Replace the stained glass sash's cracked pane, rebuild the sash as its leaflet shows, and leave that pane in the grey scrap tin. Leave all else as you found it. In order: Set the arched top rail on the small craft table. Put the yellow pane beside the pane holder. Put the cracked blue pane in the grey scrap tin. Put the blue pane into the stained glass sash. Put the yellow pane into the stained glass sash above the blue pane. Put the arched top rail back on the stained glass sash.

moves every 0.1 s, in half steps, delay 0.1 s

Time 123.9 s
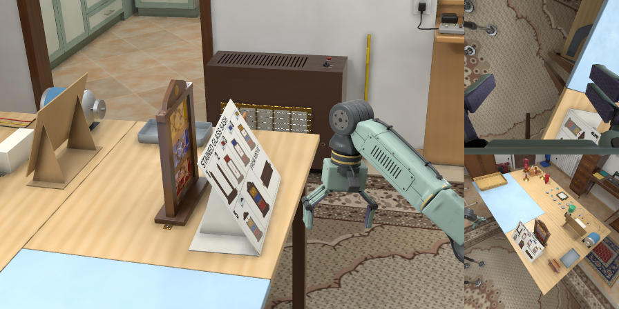C527 R549709565490599488401489493120e610688512

hold
R500496500
R500482500e500482500
R500466500e500464500
R500452500e500452500
R500446500e499452503
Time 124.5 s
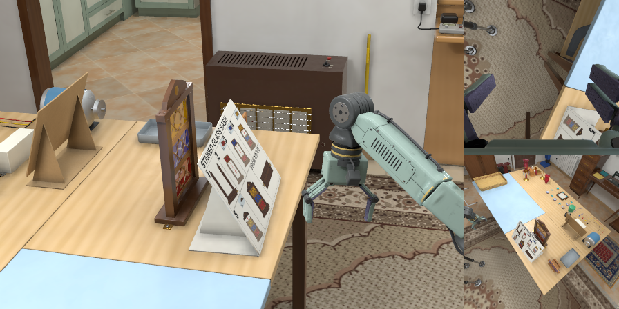C527 R549704565490599488401489493120e610684513

R500450500e499456503
R500460500e500462500
R500464500e499462498
R500458500e500456500
R500460500e500458500
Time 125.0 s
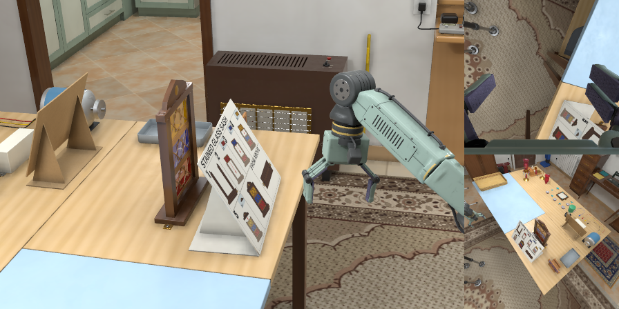C527 R549691565490599488401489493120e610673513

R500472500e502464496
R500488500
hold
hold
hold
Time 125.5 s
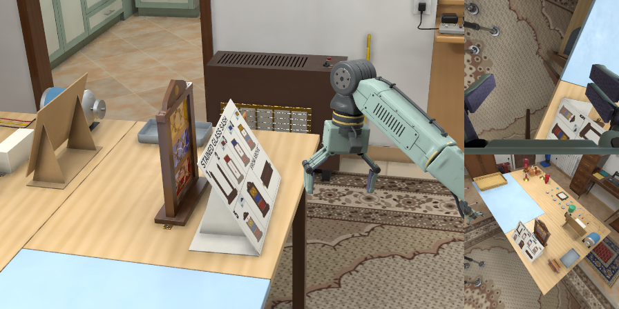C527 R549687565490599488401489493120e610666512

hold
R488500507506498506500
R473500513514496513500e508504493
R457498522524494521500e516504488
R446496526529490527500e516516484
R437490531537488532500e506534483
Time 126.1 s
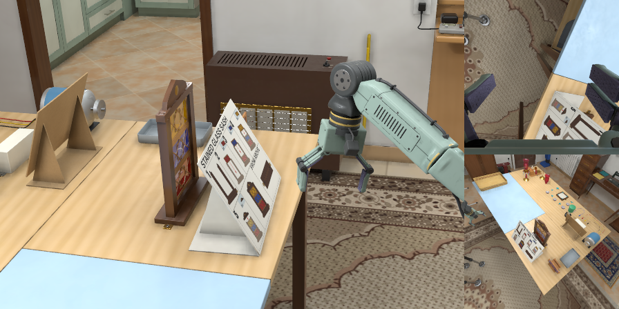C527 R543686567482598496402481489120e611667511

R431484533543486535500e501548481
R430476531547486533500e498558480
R429468529549486534500e487572485
R433464527548484532500e481580488
R434458526550484531500e485576490
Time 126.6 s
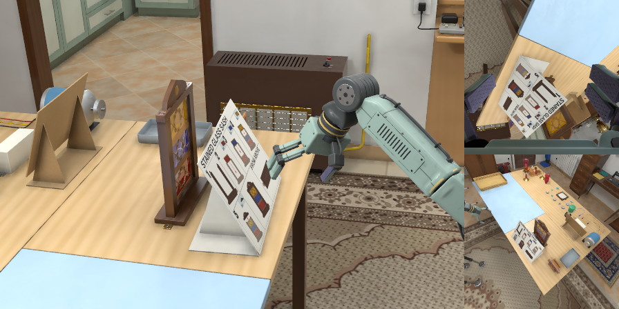C527 R526682575454584527413463466120e610679507

R438452520551486528500e488564495
R442446515551486528500e491568496
R444442511553486527500e490568499
R447440508554488526500e486566503
R448440502553490525500e483566510
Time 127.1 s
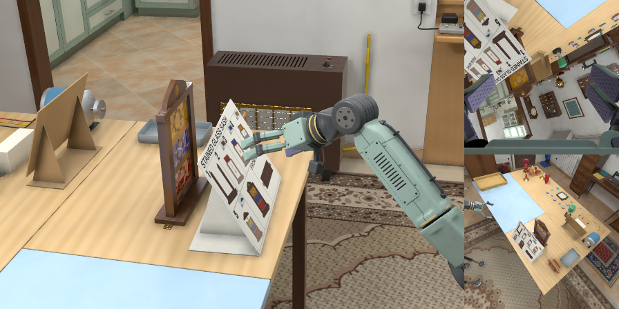C527 R510669580431551551429465438120e606696506

R451438498553490525500e480564514
R451436496555490524500e479560516
R455438494554492522500
R456436488557492523500
R460440486556494521500
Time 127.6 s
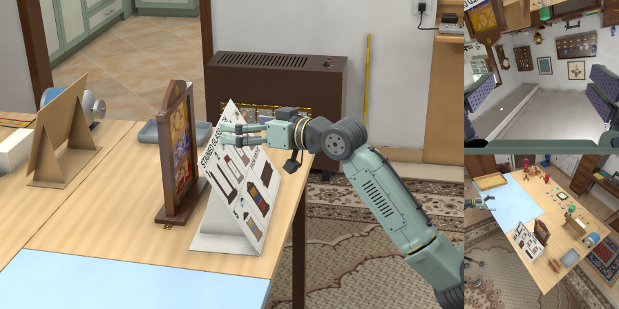C527 R497652580420509559440487421120e601711510

R461444483556494521500e470556536
R462448482556496521500
R464450481556496521500
R464454481558496520500
R467458482558496520500
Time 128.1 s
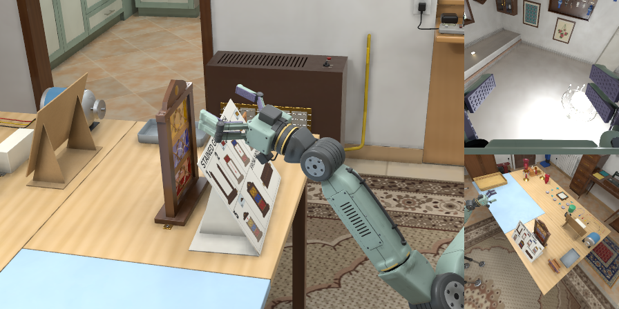C527 R487638575420466549443517419120e592725521

R469462483556498521500
R471466482558498520500
R473472481558498520500
R476478482559498519500
R480484481559498519500
